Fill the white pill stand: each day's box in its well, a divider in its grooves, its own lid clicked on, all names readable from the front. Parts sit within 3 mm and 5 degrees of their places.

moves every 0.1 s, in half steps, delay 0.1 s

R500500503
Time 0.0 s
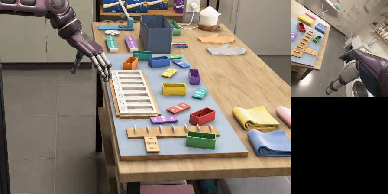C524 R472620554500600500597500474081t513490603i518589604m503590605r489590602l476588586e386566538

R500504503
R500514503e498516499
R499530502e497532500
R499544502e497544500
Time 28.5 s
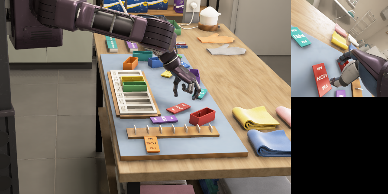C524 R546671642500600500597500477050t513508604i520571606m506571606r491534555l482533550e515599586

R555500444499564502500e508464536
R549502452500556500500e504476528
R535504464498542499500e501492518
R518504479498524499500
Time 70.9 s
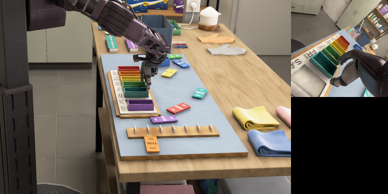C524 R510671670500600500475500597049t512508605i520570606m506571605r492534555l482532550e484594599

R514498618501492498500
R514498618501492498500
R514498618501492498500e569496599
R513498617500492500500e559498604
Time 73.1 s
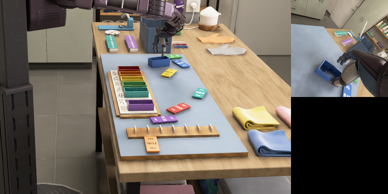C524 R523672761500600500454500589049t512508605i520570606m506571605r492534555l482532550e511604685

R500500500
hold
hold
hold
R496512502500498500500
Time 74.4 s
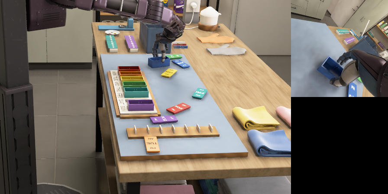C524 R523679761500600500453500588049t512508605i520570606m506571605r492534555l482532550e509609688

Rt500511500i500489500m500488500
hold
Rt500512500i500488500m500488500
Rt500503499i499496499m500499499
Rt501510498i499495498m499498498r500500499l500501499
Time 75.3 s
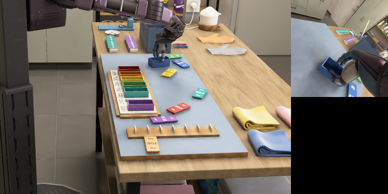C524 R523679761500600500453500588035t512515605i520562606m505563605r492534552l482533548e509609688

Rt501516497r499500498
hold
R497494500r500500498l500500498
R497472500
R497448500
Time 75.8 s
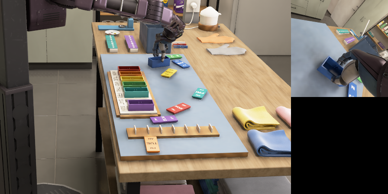C524 R523679761500600500453500588035t512514604i520562606m505562605r491534550l482534546e509609688

R497436500r500501498l500501498e512454484
R497438500e510454487
R497458500
hold
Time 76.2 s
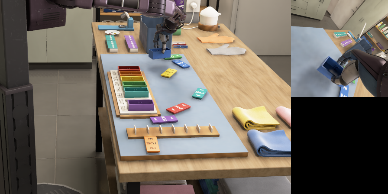C524 R523667761500600500454500589035t512514604i520562606m505562605r492535548l482534543e512601685

R497496500
Rr500501499l500501500
hold
hold
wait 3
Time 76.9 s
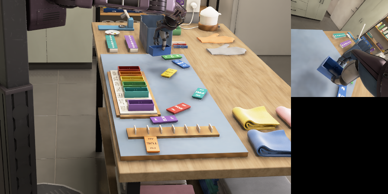C524 R523665761500600500453500588035t512514604i520562605m505562605r492536547l482535543e512599685

B499500497
B497501487
R496498499 B493502472
B489504457
B487505446
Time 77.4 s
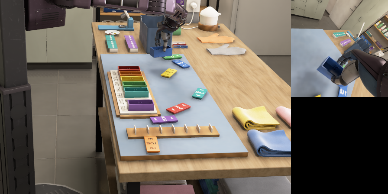C524 R525666756500600500457500590035t512514604i520562606m505562605r492536547l482535543e511599679

B485506436
B483506430
B482506427
B482506428
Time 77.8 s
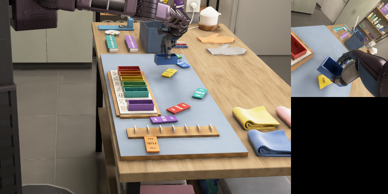C524 R530666729500600500474500597035t512514604i520562606m505562605r492536547l482535543e502599657

B483506431
B484506436
B487505446
B490504458
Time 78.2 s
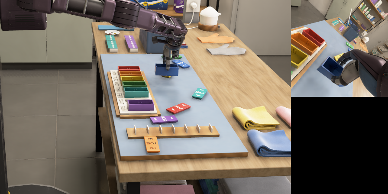C524 R529665699500600500495500600035t512514604i520562606m505562605r492536547l482535543e487599634

B493502472
B497501487
hold
hold
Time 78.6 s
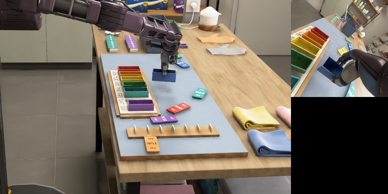C524 R527665686500600500504500600035t512514604i520562605m505562605r492536547l482535543e479599625

hold
hold
hold
R494498498500510500500
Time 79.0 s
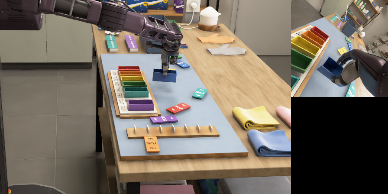C524 R527665686500600500504500600035t512514604i520562606m505562605r492536547l482535543e479599625

R492500491500524500500
R486500482498544499500
R481498478498558499500
R480496480500558500500
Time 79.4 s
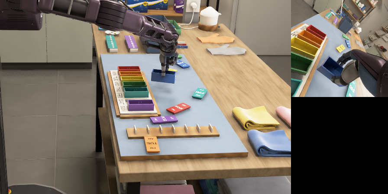C524 R526666684500600500520500598035t512514604i520562605m505562605r492536547l482535543e478596620

R482498484502550501500
R485500486502546501500e504412538
R487500488499536502500e502430537
R487498490499528502500e497468508
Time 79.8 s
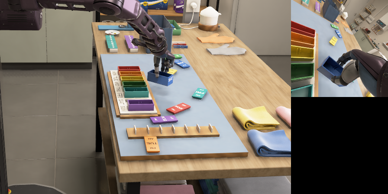C524 R523666680500600500554500584035t512514604i520562605m505562605r492536547l482535543e478580620

R489500492500522503500
R492498491500522500500
R493498492500522500500
R495498494500522497500e490538460
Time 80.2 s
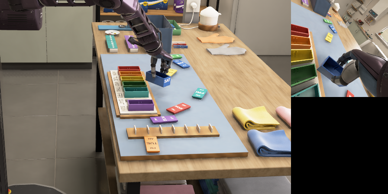C524 R521666678499600500568501574035t512514604i520562605m505562605r492536547l482535543e477579618

R492498494500524500500e491540466
R485500486500540500500e488540463
R482500477500558500500e488536469
R480498473500568497500e493528480
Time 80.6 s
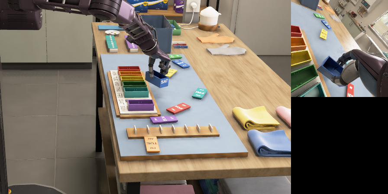C524 R519666676499600500581501558035t512514604i520562605m505562605r492536547l482535543e475587611

R479496474498572499500
R478498476500572500500
R478500476500570500500e506510515
R478502473500570500500e510496523
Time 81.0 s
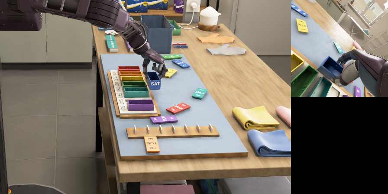C524 R516665670500600500599500513035t512514604i520562605m505562605r492536547l482535543e474592608

R478502473499570502500e517482538
R476500475499572502500
R476500475499572502500
R476500475499572502500
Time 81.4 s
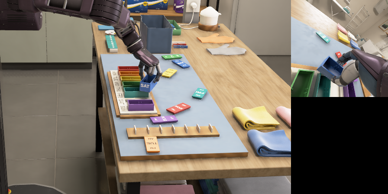C524 R512666665500600501593500464035t512514604i520562605m505562605r492536547l482535543e476591614

R479498474497570500500e518432573
R479498474496570502500e512442567
R479498472498572503500e506456555
R479500472499572502500e504476541
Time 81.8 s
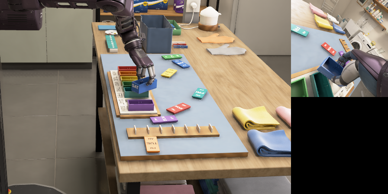C524 R507666659501600500565500424035t512514604i520562605m505562605r492536547l482535543e479581625

R479504474499568502500e503486530
R482518481499554502500e504500528
R487530488500536500500e504506528
R494530495500518500500e504514521
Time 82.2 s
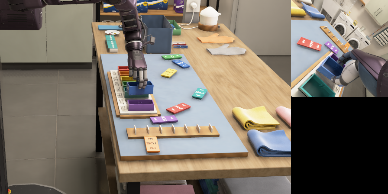C524 R504667654500600500524500403035t512514604i520562605m505562605r492536547l482535543e480578632

R496524499e503514512
R497514500
hold
hold
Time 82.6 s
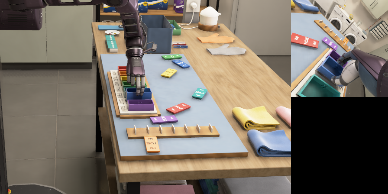C524 R503673653500600500516500401035t512514604i520562605m505562605r492536547l482535543e481580635

hold
R499504502
R499510502
R497516500
R497520500
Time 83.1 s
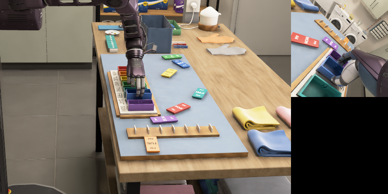C524 R503674653500600500516500401035t512514604i520562605m505562605r492536547l482535543e481582635

R499518502
R499512502
hold
R496502502
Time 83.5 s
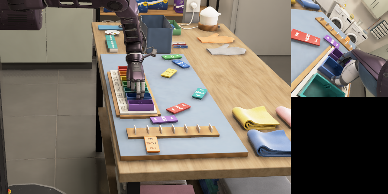C524 R503677653500600500516500401035t512514604i520562605m505562605r492536547l482535543e481584636

hold
hold
R499498502500500500500
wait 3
Rt501510499i499494499m500496499
Rt500502500i500499500m500499500
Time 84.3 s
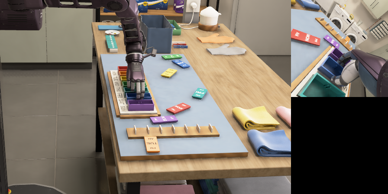C524 R503677653500600500517500401035t512514604i520562605m505562605r492536547l482535543e481584636

Rt500498500i500502500m500502500
Rt500497500i500504500m500504500
hold
hold
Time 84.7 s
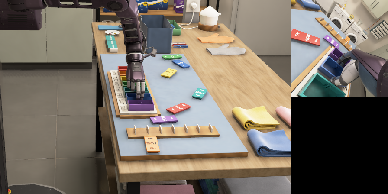C524 R503677653500600500517500401040t512512605i520564606m505563605r492536547l482535543e481584636

R497496500m500503500
R497486500
R498474496500498500500t501504500i500498500m500499500r500498508l501497507
R498466486500488500500t501509499i499496499m500495499l501498506
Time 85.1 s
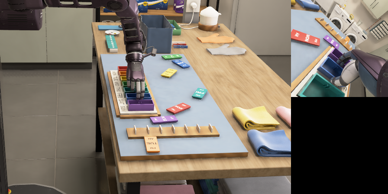C524 R503676653500600500516500401043t512511605i520566606m505566605r492536547l482535543e481583635

R498468469500474500500t500503500i500497500m500498500r500499507l500498506
R498480446500456500500t500502500i500498500m500499500l500500502
R497492430500442500500t500506499i500496500m500497500r500500499l500500499e479486412
R496498422500434500500t500504500i500495500m500496501r500500501l500500501e466504382
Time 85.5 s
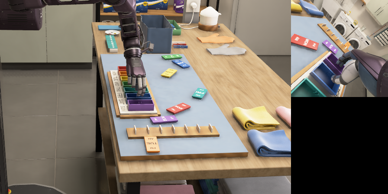C524 R503671645500600500538500408035t513516604i520562605m505563605r492534555l482533550e478576622

R497500420500434500500t500504500i500495500m500496501r500500501l500500501e451518366
R497500420500434500500t500502500i500495500m500496500r500500501e432524357
R497498420501434498500t500503500i500495500m500494500e414528361
R497498420500434497500t500503500i500496500e397532368
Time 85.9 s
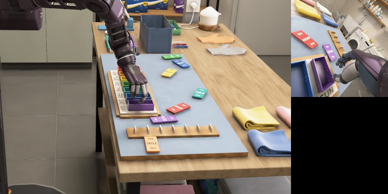C524 R503671630499600500572501431025t513520604i520557605m505559605r492534556l482533550e470579602

R499498422498434499500t500503500m500496500e386534382
R498498423500434500500t500504500e377536398
R499502422501434498500i500498499m500498499l500500499e378540416
R499512422501436498500t500501500i500499500m500499500e396538442
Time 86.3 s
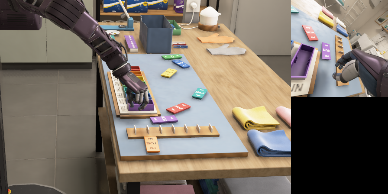C524 R503671614499600500596501471017t513524604i520553605m505553605r492534556l482533550e447585578

R500518427498442499500t500503499i500498499m500498499e424528465
R500520447498456499500t499500500i500501500m500501500e456518485
R502516467498472499500m500501500l500500501e479510494
R501508486500486500500t500499501
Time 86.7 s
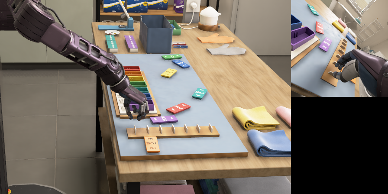C524 R502674600500600500599500510012t513527604i520551604m505552605r492534556l482533549e431591570

R500502497
R499500502
hold
hold
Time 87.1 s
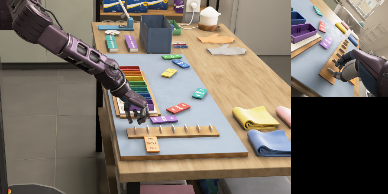C524 R502675597500600500599500516014t513526605i520552605m505553605r492534556l482533550e431592569

hold
R500500503
hold
R500500503
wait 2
R502514504501500498500
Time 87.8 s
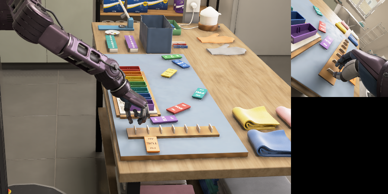C524 R503675598500600500599500516014t513526605i520552605m505553605r492534556l482533550e431592570

R502526504
R502530504
R500524503e508512506
R500516503e503512502
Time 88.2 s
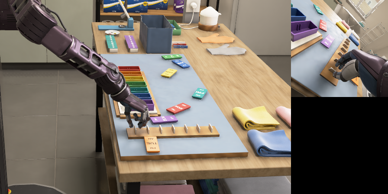C524 R503680598500600500599500516014t513526605i520553605m505553605r492534556l482533550e434593571

R499508502e497510500
Re500504500
hold
hold
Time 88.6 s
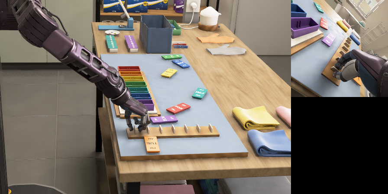C524 R503682598500600500599500516014t513526605i520553605m505553605r492534556l482533550e434595571

Rt500506500i500497501m500496501
hold
Rt500506500i500496500m500495500
Rt500506500i500494500m500494500
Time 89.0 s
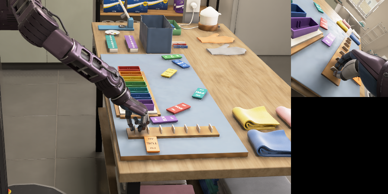C524 R503682598500600500599500516008t513530605i520551606m505550606r492534556l482533550e434595571

Rt500503500i500494500m500494500
Rt500500499i500494500m500494500
Rt500506498i500498499m500498498l501500499
Rt501511496i499498498m499498497r500500498l501500498
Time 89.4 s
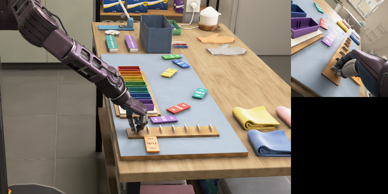C524 R503682598500600500599500516002t513530605i520545606m506544606r492534556l482533550e434595571

Rt501511497m499499498
R499500502t501509498m500497499r500500497l500500498
Rl500500498
Rm500496498r500500498l500500498
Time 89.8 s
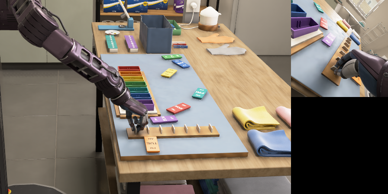C524 R503682598500600500599500516000t513533605i520546605m505546605r492534554l482533548e434595571

hold
Rr500501498l500501498
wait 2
R500486503
R500472503
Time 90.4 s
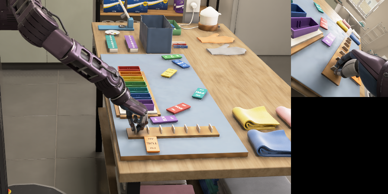C524 R503682598500600500599500516000t513533605i520546605m506546605r492534550l482534545e434595571

R498456506
R496446515
R494448545
R492458577
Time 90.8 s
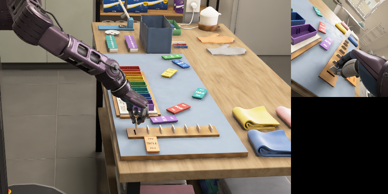C524 R503674599500600500599500516000t513533605i520546605m506546605r492534550l482534545e430593569

R491476603
R489492614e549508522
R487500620e562516531
R487500620e570514537
